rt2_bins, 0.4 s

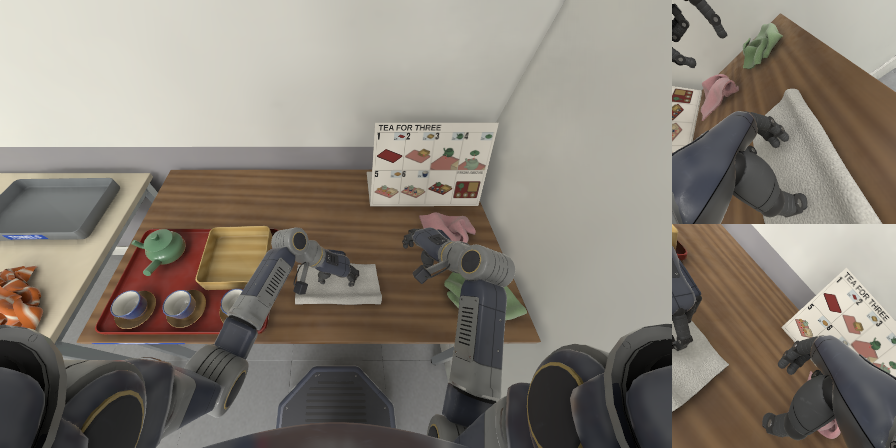R 430 -215 157, 10 3 -99, 95 30 11, 59, tips 15 10 124, 24 84 125, 7 84 125, -10 41 66, -21 39 59. L 411 -3 35, 1 0 -100, -1 100 0, 69, tips 15 -5 124, 24 -89 126, 7 -89 125, -10 -40 66, -21 -39 60. Base. Head 0 54. Camera 105 -1 765, 58 0 -81, 0 -100 0

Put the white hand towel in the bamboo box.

0 128 128 128 128 128 128 96 128 128 128 128 128 128 128 128 128 128 128 128 128 128 128 127 127 124 128 128 128 70 128 128 128 128 128 128 128 128 128 128 128 128 128 128 128 128 128 128 128 128
